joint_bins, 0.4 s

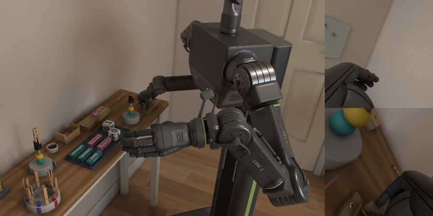R joints -45 12 28 122 -9 -60 32, 187 -483 24, -23 -25 -94, 73 -69 0, 0, tips 13 31 103, 14 47 104, 5 37 59, -8 34 53, -18 33 48. L joints -5 45 42 130 74 -61 62, 451 348 450, 54 -76 -37, -84 -51 -17, 81, tips 13 10 103, 18 -89 104, 3 -89 105, -11 -90 102, -24 -88 86. Torso joints 800. Base. Camera 614 921 853, -30 -81 -49, -95 32 5

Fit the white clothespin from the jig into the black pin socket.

122 131 136 147 139 115 124 0 126 118 135 126 137 135 128 128 125 128 128 126 128 128 126 128 128 128 128 128 128 128 255 128 128 128 128 128 128 128 128 128 128 128 128 128 128 128 128 128 128 128
